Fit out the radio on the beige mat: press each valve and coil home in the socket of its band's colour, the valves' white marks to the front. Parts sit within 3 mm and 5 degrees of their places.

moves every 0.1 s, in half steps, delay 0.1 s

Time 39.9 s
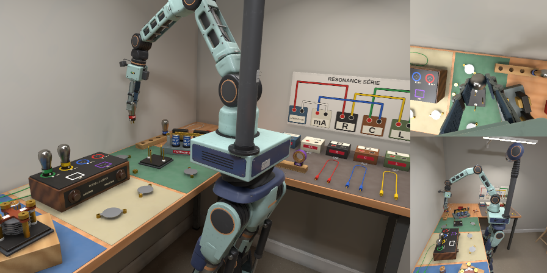C517 R419569589480598504516500599039e496463537

R465502408497438499500
R465500408498436501500
R467500408498436501500
R465502408500438500500
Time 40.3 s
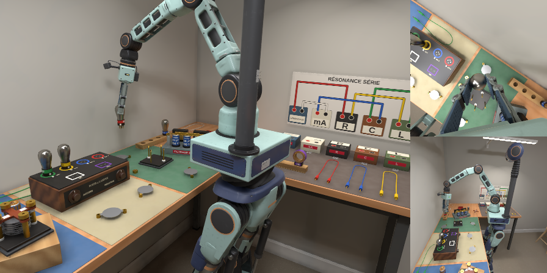C517 R411570566481598492462501593039e495462536

R465506408500438500500
R468510410498438501500
R468518412497438499500
R468532416500442500500
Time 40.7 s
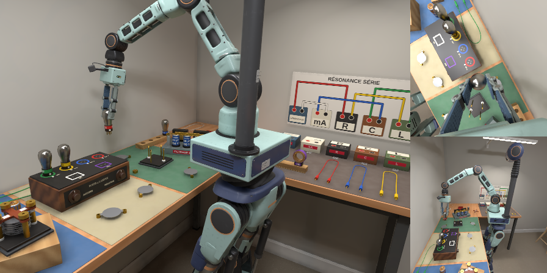C517 R405570548486598485428500570039e490465535

R473546425500450500500
R483548453498468501500
R493544479498486501500
R498526494
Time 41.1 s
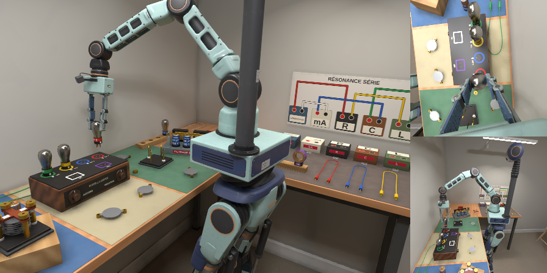C517 R399578531494598480407502536039e481471536

hold
hold
hold
R499510503
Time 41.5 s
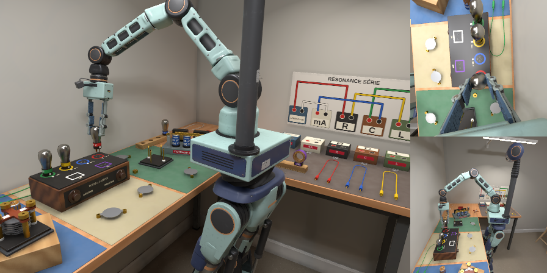C517 R399583530494598480405501533039e480473537

R497520503503498501500
R497522503
R500520500500500500500
R500518500
